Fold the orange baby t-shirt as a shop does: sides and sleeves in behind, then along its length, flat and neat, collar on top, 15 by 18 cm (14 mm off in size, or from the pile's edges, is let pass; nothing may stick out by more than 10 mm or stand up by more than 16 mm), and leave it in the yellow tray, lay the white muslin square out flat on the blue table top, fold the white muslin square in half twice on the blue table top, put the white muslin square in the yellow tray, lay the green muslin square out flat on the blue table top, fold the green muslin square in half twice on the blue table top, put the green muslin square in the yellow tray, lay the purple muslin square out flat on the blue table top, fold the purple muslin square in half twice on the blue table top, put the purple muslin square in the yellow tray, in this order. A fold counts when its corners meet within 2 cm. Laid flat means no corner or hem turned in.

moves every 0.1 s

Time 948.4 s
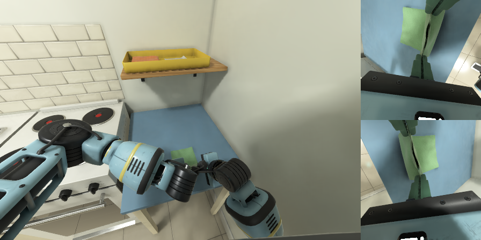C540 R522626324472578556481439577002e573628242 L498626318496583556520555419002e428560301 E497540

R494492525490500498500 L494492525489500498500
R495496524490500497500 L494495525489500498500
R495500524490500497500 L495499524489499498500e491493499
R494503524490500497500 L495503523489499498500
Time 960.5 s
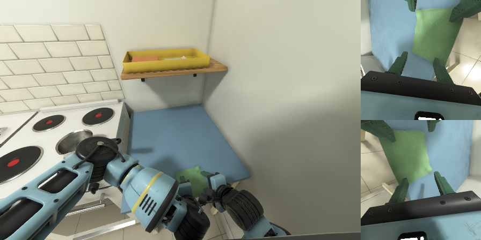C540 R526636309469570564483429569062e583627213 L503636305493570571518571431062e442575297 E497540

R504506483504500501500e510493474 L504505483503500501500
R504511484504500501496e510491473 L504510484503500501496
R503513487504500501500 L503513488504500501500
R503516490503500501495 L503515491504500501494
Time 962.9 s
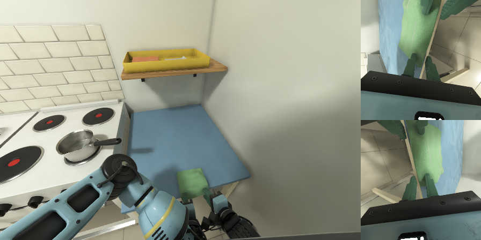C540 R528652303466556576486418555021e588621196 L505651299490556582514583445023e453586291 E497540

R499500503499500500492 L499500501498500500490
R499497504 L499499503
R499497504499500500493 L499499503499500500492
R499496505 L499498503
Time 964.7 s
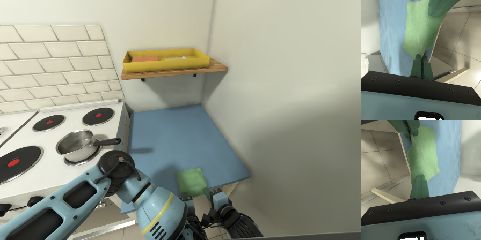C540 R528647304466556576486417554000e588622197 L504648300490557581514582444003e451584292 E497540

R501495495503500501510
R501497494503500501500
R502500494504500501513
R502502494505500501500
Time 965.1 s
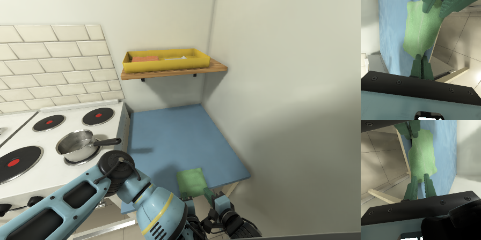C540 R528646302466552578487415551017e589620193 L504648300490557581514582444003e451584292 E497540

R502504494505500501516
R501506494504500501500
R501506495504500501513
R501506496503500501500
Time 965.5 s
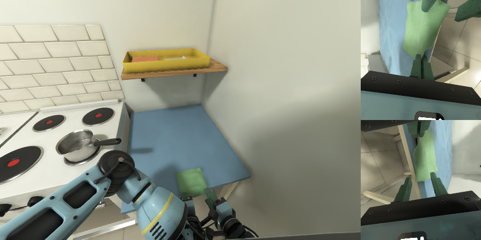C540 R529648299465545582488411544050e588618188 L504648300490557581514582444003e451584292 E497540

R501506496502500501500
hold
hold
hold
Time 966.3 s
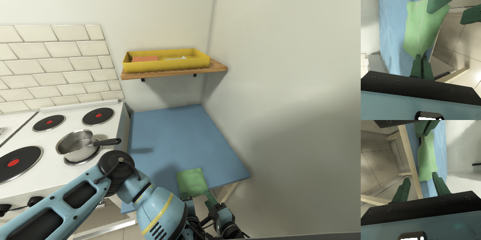C540 R529650298466537586491407537053e584617184 L504648300490557581514582444004e452584292 E497540

Re518500511
Re520500513
Re522500515
Re523499517
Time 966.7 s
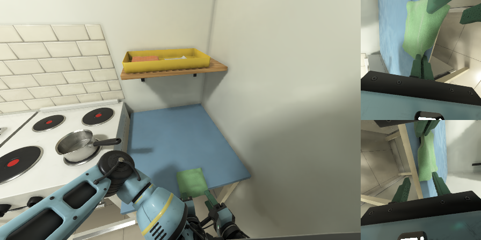C540 R529650298466538586491407537053e592617189 L504648300490557581514582444004e451584292 E497540

Re524498520
Re525498522
R500500501e525497525
Re525496528
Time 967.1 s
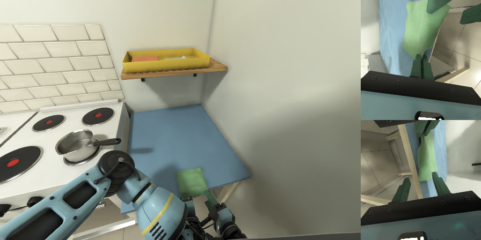C540 R529650298466537586491407537053e602616198 L504647300490557581514582444004e451584292 E497540

R500499501503500500503e516497520
R500501503509502501500e494503496
R499502504514503503500e476507479
R498502504515503503500e475508483
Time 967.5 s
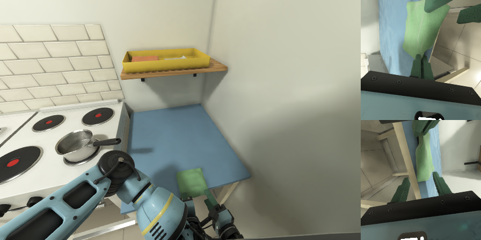C540 R529650300468526591494404525056e602616199 L504647299490557581514582444004e451584292 E497540

R498501506514503502500e486507499
R498499509512502502500
R497498508509501503500
R498499504505501502500
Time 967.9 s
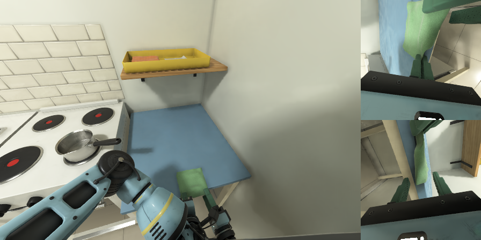C540 R528650303470509595498400508056e598619201 L504647299490557581514582444003e451584292 E497540

hold
hold
hold
R500499500500500500496
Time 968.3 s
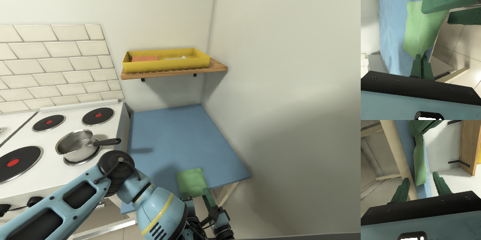C540 R528649303470507595499400507056e598619202 L504647300490557581514582444004e451584292 E497540

R500498500500500500488
R500497501
R500497501500500500491
R500496500
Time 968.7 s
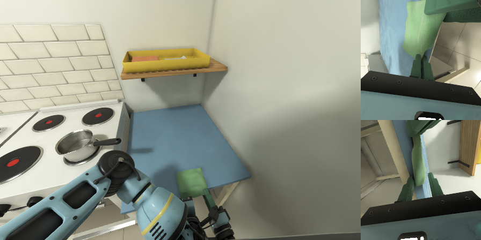C540 R528648303470507595498400507035e598619202 L504647300490557581514582444004e451584292 E497540

R501496498499500500491
R501497497
R501498497498500499494
R500498498
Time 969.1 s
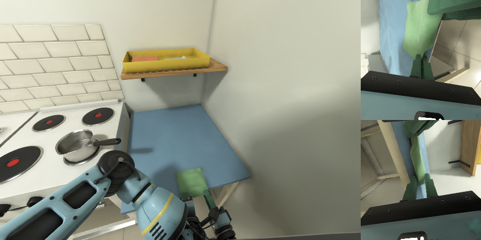C540 R528647302471509595498400508020e598619200 L504647300490557581514582444004e451584292 E497540

R500499498498499500496
R501500498
R501500498499499499500
R500500499499499499500
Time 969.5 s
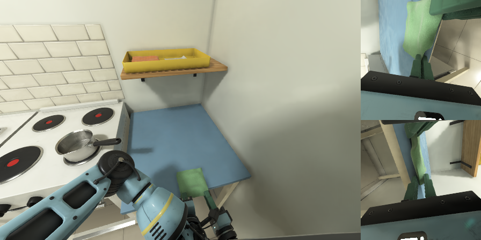C540 R528647301469511594497401511016e598618198 L504647300490557581514582444004e451584292 E497540

hold
R500500500499500500500
R500500500499500500497
hold
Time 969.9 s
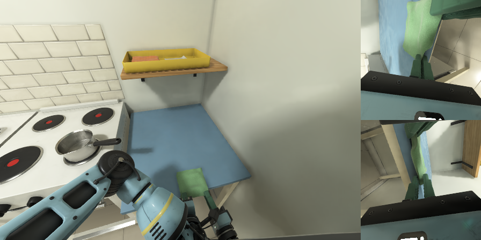C540 R528647301469512594497401512013e598618198 L504647300490557581514582444003e451584292 E497540

hold
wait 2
R500501500500500500497
R500502500500500500490
R500502501500500500497
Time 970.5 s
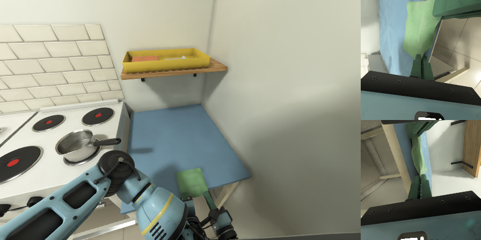C540 R528647301469512594497401512003e598618198 L504647300490557581514582444004e451584292 E497540

R500502501500500500497
R500502500500500500497
R500502500499500500500
hold
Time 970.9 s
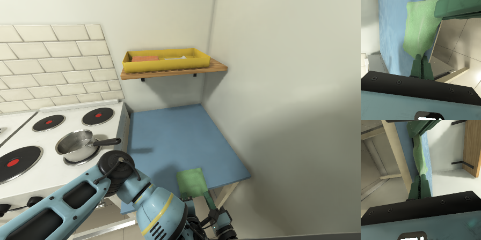C540 R528648301469513594497401512003e598618198 L504647300490557581514582444004e451584292 E497540

R500500500499500500500
hold
hold
hold
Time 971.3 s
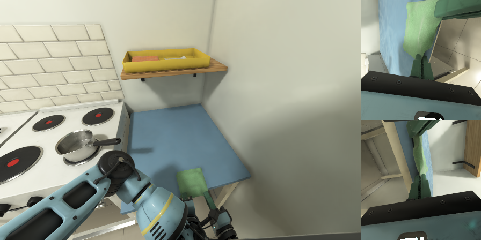C540 R528648301469514594497401513003e598618198 L504647300490557581514582444004e451584292 E497540

R498496504499501499500 L499494503500500499500
R497491508499503499500 L497489505500501499500
R495487510498503499500 L495486507e493486507
R495486511498503499500 L494485508500501499500e492485507
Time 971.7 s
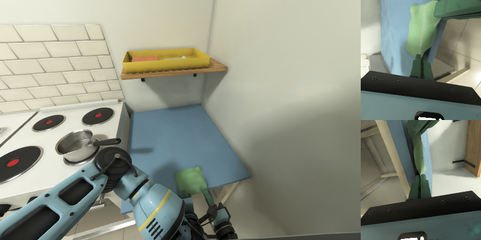C540 R527645304472516595496401515003e594619197 L503644301491557581514582444003e449581294 E497540

R494485513498503499500 L494484510500501499500e488484508
R492485514497502499500 L492485511498502498500e483484508
R490483515495501498500 L490485513496502498500
R489483516494501498500 L488485515495502497500
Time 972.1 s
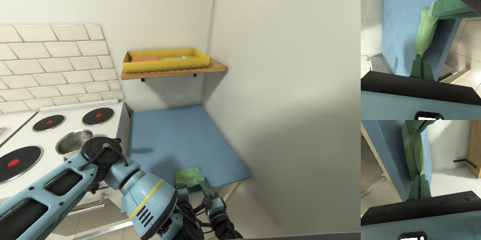C540 R524639309475520595495402519003e592622204 L500638305494559580515580442003e442574298 E497540

R488482517493501498500 L488484517495502497500
R488483516492501498500 L489483517495501497500
R492489510 L493489511
hold
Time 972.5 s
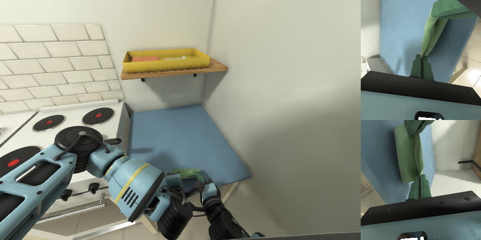C540 R519632316477531592492405530003e590625215 L495631312498565576517575436003e432566300 E497540

L501500500500501500500
hold
hold
R496490509497500499500 L495491509
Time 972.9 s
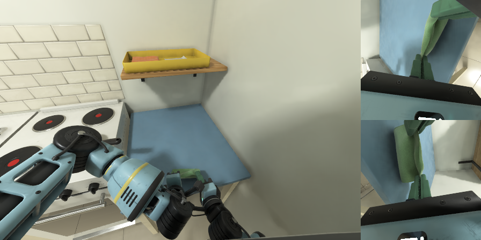C540 R519632316477531592492405530003e590625215 L496631312499565576516575436003e431566300 E497540

R492481517494500499500 L491481517499500500500
R489476522492500498500 L489475522e482474502
R489476523492500498500 L489475524500500500500e484475501
R490473524492500498500 L490473524501500500500e484476500
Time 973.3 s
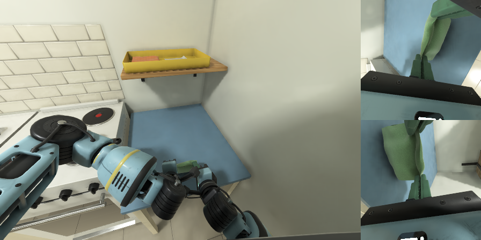C540 R516624323478539589490408538003e585627231 L492623319499566575516574435003e424557301 E497540

R490473524492500498500 L491473524501500501500e484477499
R490471524494500499500 L492470525502500501500e486477498
R491470524495500499500 L492469525503500500500e486477497
R493468524 L493468524503500500500
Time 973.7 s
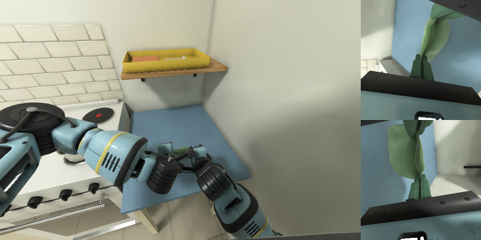C540 R511611334479549585488413547003e575626249 L488609331499564577516576437003e418547300 E497540

R494465523 L494466523504499501500
R495464523500499501500 L496464523505499502500
R497462523 L496463523506499503500
R498462523500499501500 L497461523507499503500e500476497
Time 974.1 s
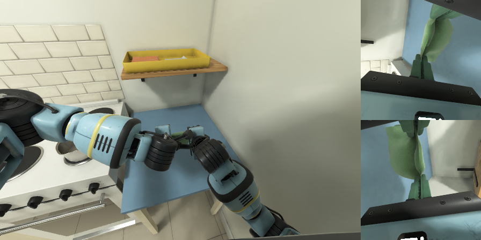C540 R509595344478549584488413548003e567620265 L486593341496558581514581443003e415538299 E497540

R498461522501498501500 L498460522508499503500e502476497
R498460521501498502500 L499459520508499502500e503479497
R499459519501498502500 L500460519508499502500e503481497
R500459518502498502500 L500459518507499502500e503480496
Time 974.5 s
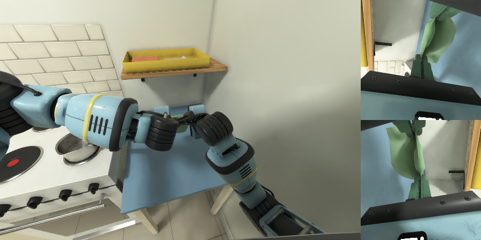C540 R508578353474548584488412547003e562611278 L485576350493548587512587453003e415528297 E497540

R500458516503498502500 L501459516506499502500e503479495
R501459516503498502500 L501460515505499502500
R501459515504497502500 L501460515505499502500
R502459515505497502500 L502460514505499502500
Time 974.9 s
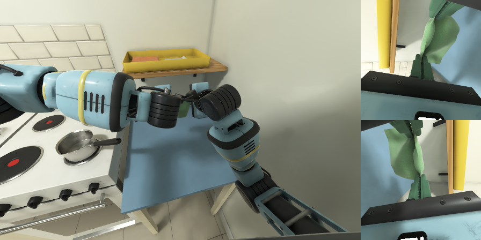C540 R509560360470543585489410542003e560601288 L486559356490541591510591460003e417520295 E497540

R502459514505497502500 L503460513505499502500
R503459512505497503500e495477516 L503461512504499501500e507482495
R503461510504498503500 L503462510504499501500
R504462508503498502500 L504463507
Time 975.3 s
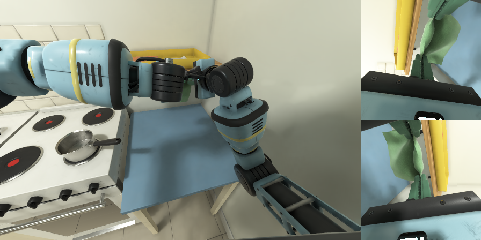C540 R510543365465537586491407536003e558591296 L487542361488535593509593466003e419513293 E497540

R505463506503499501500 L504465505
R505465504 L505466504501500500500
R506467503 L505468502
R506468501500500501500 L505469501501501500500e506485493
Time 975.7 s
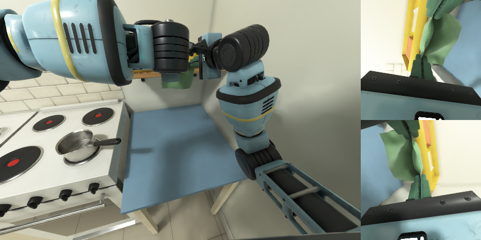C540 R512528367464534587491406533003e558580301 L489527363488534593509594467003e422508291 E497540

R505470500 L505471502
R505472500 L505472501500502500500
R505473500e496478506 L505474501500503500500
R505475499 L505476501500503500500
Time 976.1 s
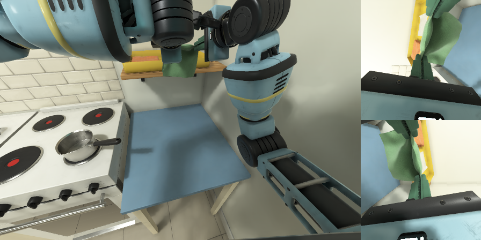C540 R514516368464534587492406533003e557569305 L491515363490534593508594467003e423503288 E497540

R504476499 L505477500501502499500
R505479499 L505479500501502499500
R505480499500501501500 L504481500500502500500
R504483499 L503483500500502500500
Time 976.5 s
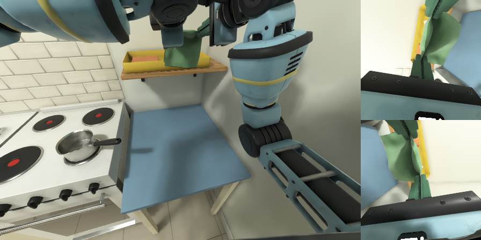C540 R516507367464534587492406533003e557561307 L493507363493534594507594467003e425500287 E497540

R503485498 L503485499500502500500
R502491498 L502491499
hold
hold
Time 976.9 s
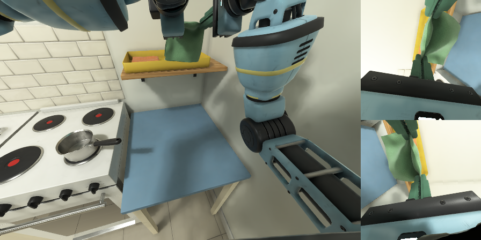C540 R517502366464534587493406533003e557558307 L494502363495534594507594466003e426499286 E497540

hold
hold
hold
hold
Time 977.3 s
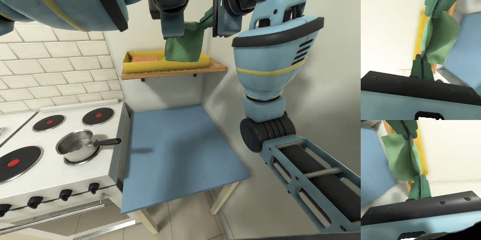C540 R517502366464534587493406533003e557558307 L494502363495534594507594466003e426499286 E497540

hold
hold
hold
hold
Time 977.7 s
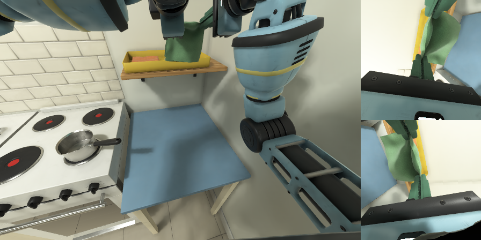C540 R517502366464534587493406533003e557558307 L494502363495534594507594466003e426499286 E497540

hold
hold
B504499501
B514495503
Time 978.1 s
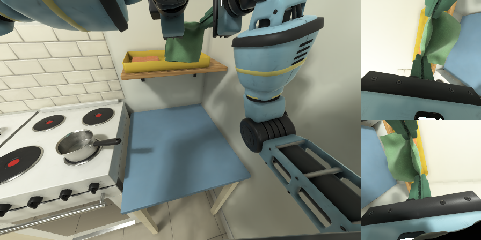C540 R517502366464533587493406533003e557558308 L494502363495534594507594466003e426499287 E497540

B529491505
B542487508
B551484509
B554483510
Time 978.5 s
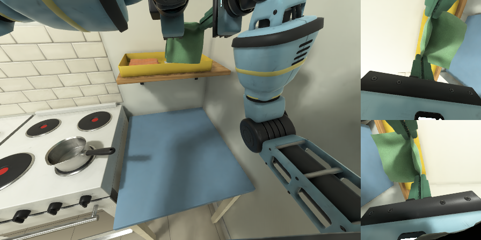C540 R517502366464534587493406533003e557558307 L494502363495534594507594466003e426499286 E497540

B551484510
B543487508
B530491506
B515495503
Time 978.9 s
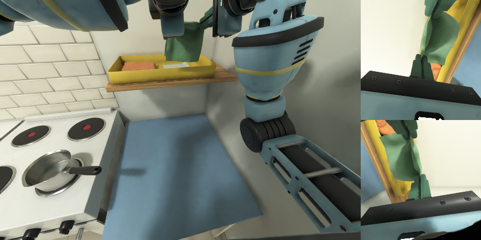C540 R517503366464534587493406534003e556558306 L494503363495535594507594466003e425499285 E497540

hold
L499497494
hold
hold
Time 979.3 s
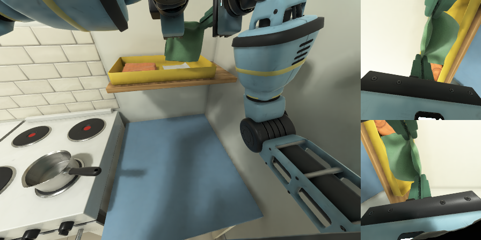C540 R517502366464533587493406533003e557558308 L494502363495534594507594467003e426499287 E497540

hold
hold
hold
hold
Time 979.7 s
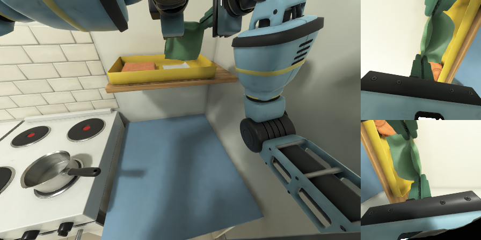C540 R517502366464534587493406533003e557558307 L494502363495534594507594466003e426499286 E497540

hold
hold
hold
hold
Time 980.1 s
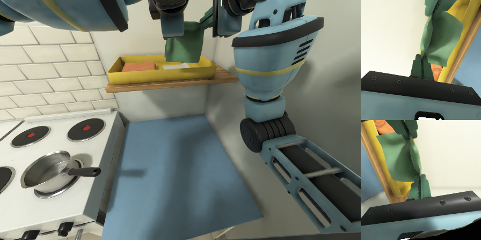C540 R517502366464534587493406533003e557558307 L494502363495534594507594466003e426499286 E497540

hold
hold
hold
hold
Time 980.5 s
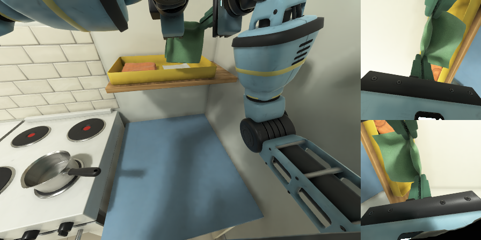C540 R517502366464534587493406533003e557558307 L494502363495534594507594466003e426499286 E497540

hold
R499500505 L499500505
R498500511501500500500 L498500511501500500500
R497500516 L497500516
